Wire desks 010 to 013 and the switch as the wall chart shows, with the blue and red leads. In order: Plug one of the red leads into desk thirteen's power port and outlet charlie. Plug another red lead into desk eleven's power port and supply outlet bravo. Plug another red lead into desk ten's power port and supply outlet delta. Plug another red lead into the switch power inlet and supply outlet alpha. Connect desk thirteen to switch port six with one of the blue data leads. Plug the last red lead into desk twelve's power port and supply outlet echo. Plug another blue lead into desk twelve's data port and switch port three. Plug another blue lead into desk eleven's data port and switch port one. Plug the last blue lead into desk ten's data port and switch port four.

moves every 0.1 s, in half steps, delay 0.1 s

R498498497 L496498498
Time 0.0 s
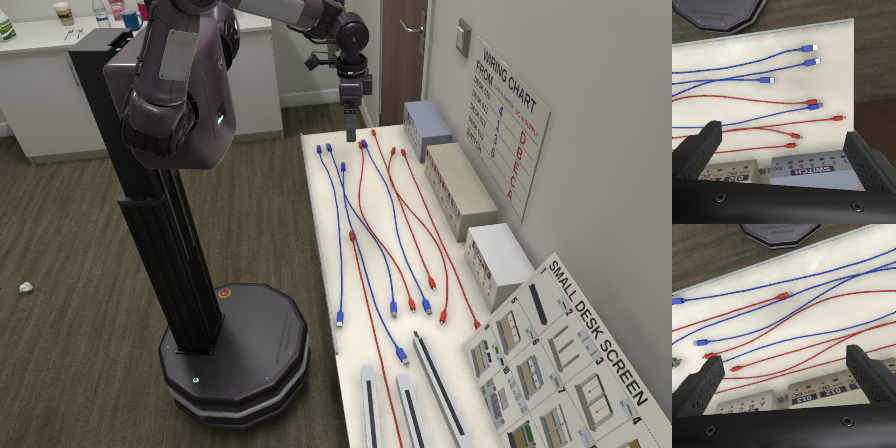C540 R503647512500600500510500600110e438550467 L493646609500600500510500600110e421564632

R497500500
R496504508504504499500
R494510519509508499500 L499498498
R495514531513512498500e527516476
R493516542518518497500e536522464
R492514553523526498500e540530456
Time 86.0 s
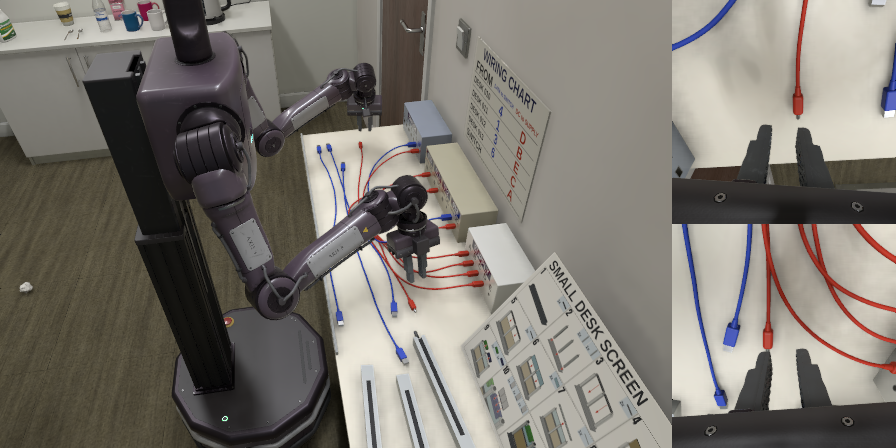C540 R535718452509597476594500534021e455687421 L514719628500597526400500501022e437688575

R491528477499514498500 L488526504500488500500
R495520489 L493520500500494500500
R498510497 L497510500
hold
hold
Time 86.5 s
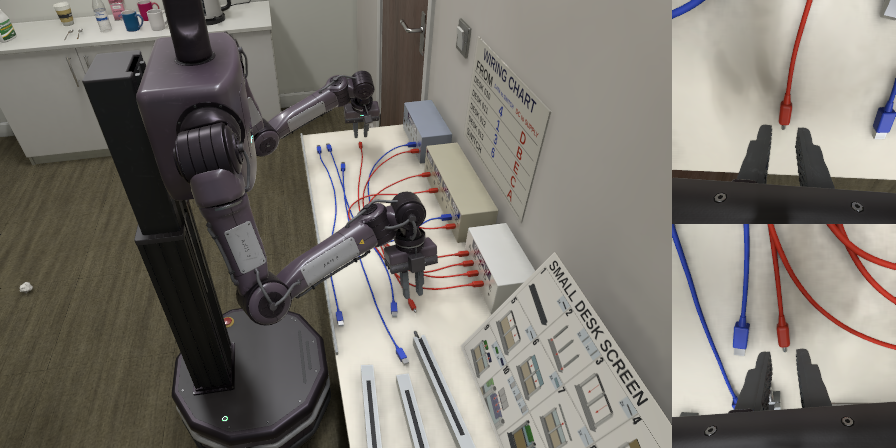C540 R534724448507597475597500525021e453687420 L512724629498597526400500492022e435688576

hold
R499502498 L497502500502502499500
R499508498501502502500 L496508501
R497520500 L496518501500502500500
R499530498500500500500 L499528498
R499534498 L499534498
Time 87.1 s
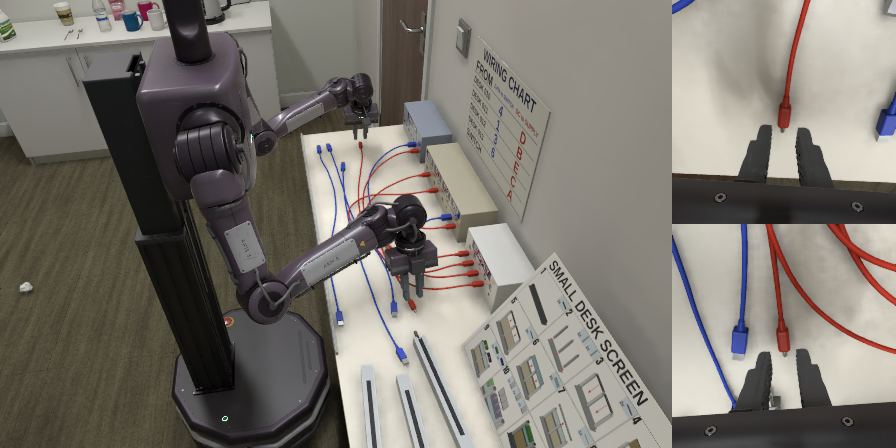C540 R534727448506597475597500525021e452688421 L512727629498597526400500494022e433689577

R497532500 L499532498
R498522501 L497522500
R499512498 L497510500
R499504498 L499504498
hold
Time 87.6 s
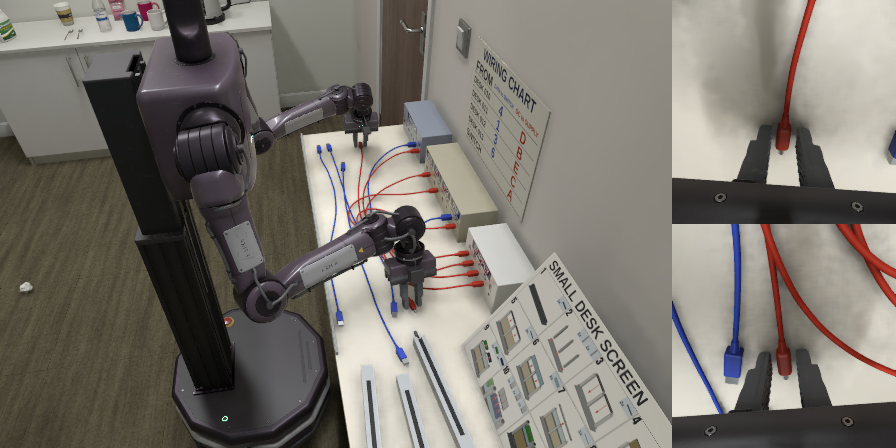C540 R534734448506597475597500525021e451689422 L512734629498597526400500494022e432688578

hold
R499500498500500500478 L499496498500500500478
hold
L499498498
hold
hold
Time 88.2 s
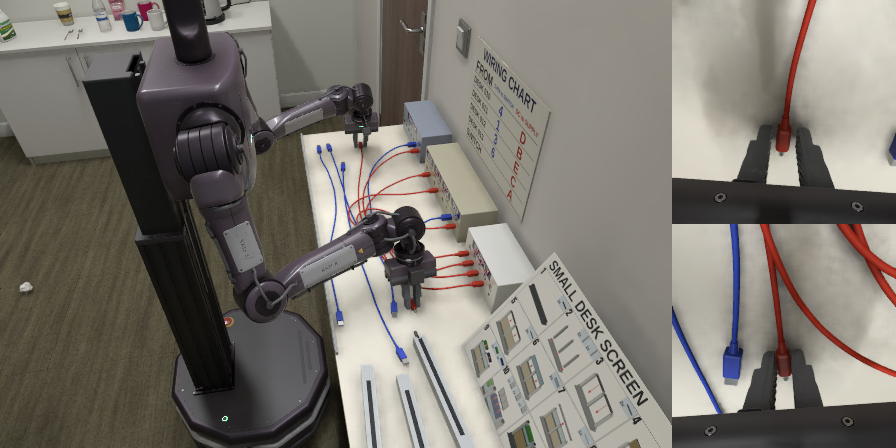C540 R534734448506597475597500525011e451689422 L512734629498597526400500494013e432688578

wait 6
L499500498
hold
hold
R497490500 L499490498
R498476501 L499476496
R502452503500498500500 L502452489500504500500
R505434504500492500500 L507432475500508500500
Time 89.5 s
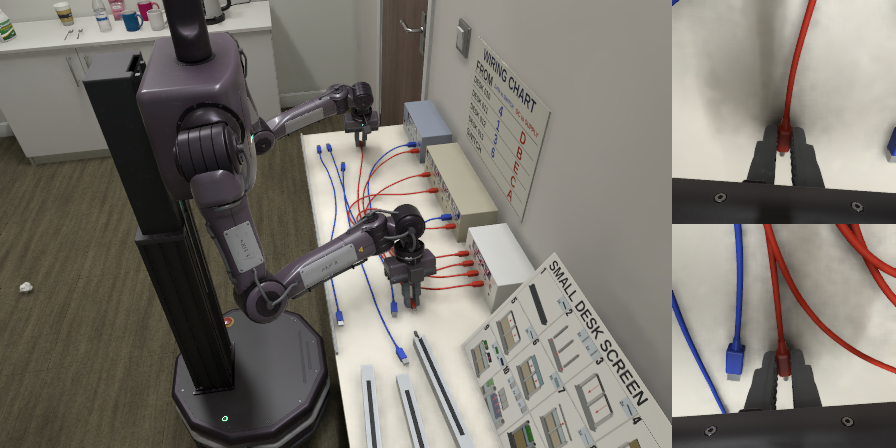C540 R534730448506597475597500525011e452688421 L512730628498597526400500494012e433689577

R512430503502482499500 L518428450500516500500e529502469
R518438502500474500500 L527438428500526500500e532502462
R524460500501468502500 L535460418500534500500e524504465
R528484497501466502500 L538482413500538500500e516504471
R528496497500464500500 L538494413500538500500e511502475
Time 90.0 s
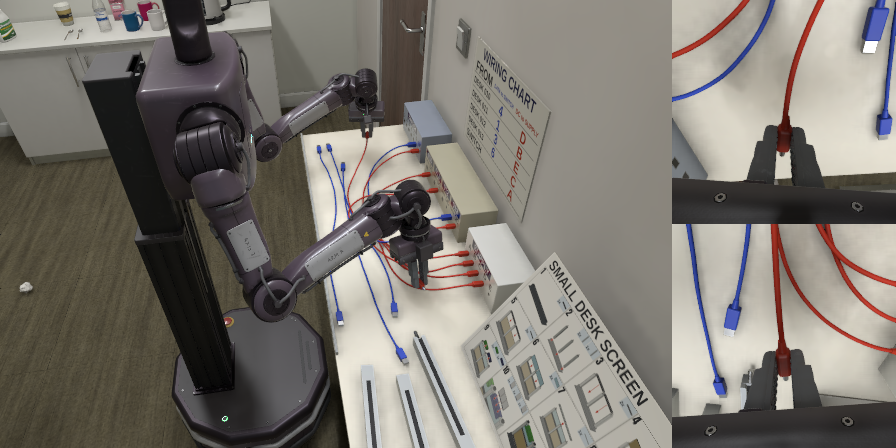C540 R538716449511597477590500543011e456687422 L518716614504597526401500514012e438690569

R529498496500464497500 L538498413500536500500e512500476
R529498496502464499500 L538500413500536500500
R528498494500464497500 L538500413499538498500
R529498496501466494500 L537498414500538497500
R528500497501466494500 L538498413500538497500
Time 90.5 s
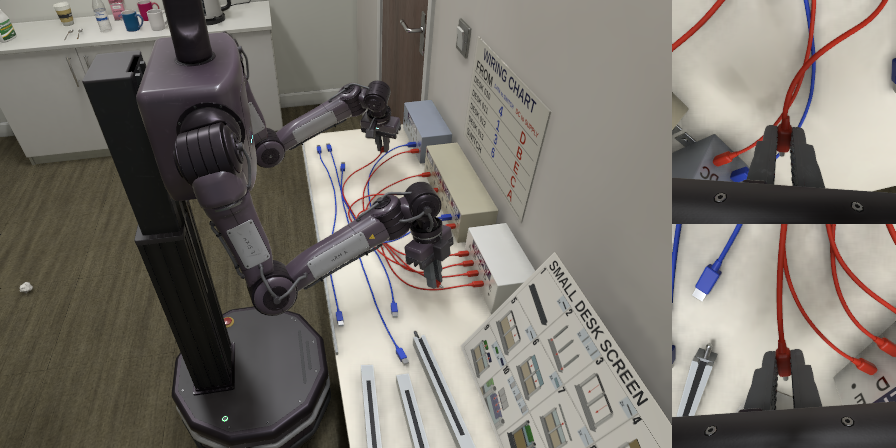C540 R548715448520597483567499574011e455689429 L531715587514596523414500552012e442690562

R526498496500464493500 L538498413499538498500
R528498494498464494500 L538498416499538498500
R529498496498464497500 L538498416500538497500
R529498496499464498500 L538500413499536498500
R528498497499466498500 L538500413500536500500
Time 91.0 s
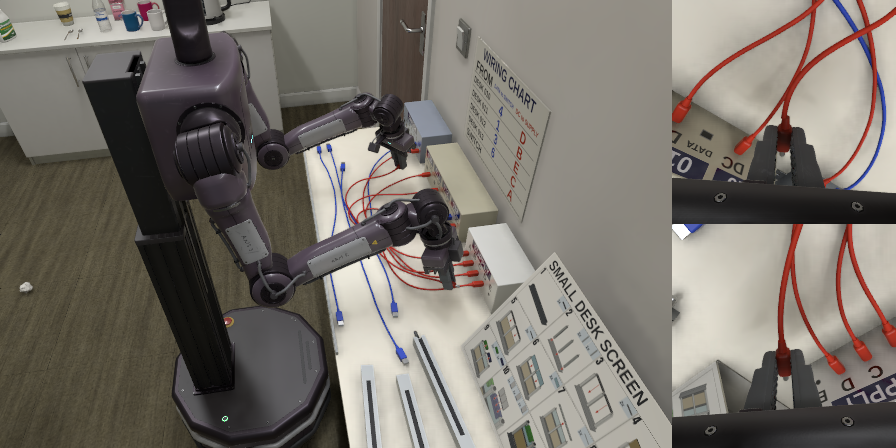C540 R556715447528596491538497593011e456690436 L542715563523596516439501579012e448688558

R528498497498466501500 L537498414501538502500
R526500496498464504500 L537502414500538503500
R526508496497464507500 L538508416500538503500
R526520496497466507500 L536518417498536501500
R525528497497468507500 L532528425500532500500e547472503
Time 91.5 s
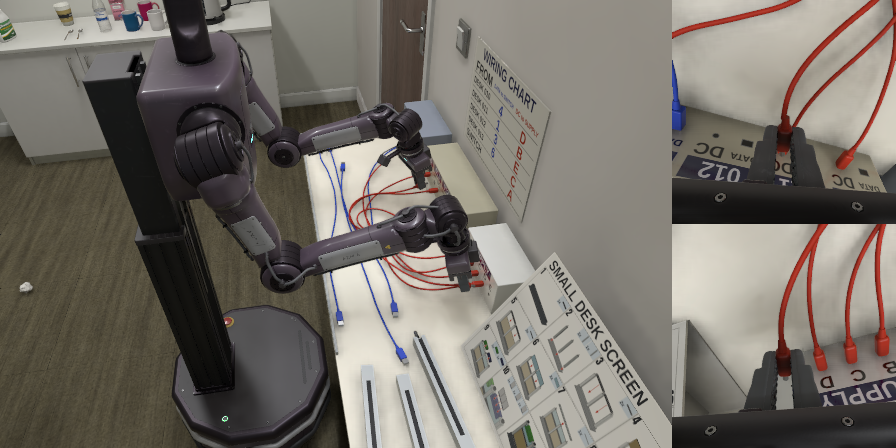C540 R564717446526597499504500600011e464688443 L553717539525597508471500596012e459683554

R517532500500476503500 L523534444500526500500
R510532500500486500500 L514532468497516500500
R503522500500494500500 L505522486497508500500
R499510498 L500510497
L497504500
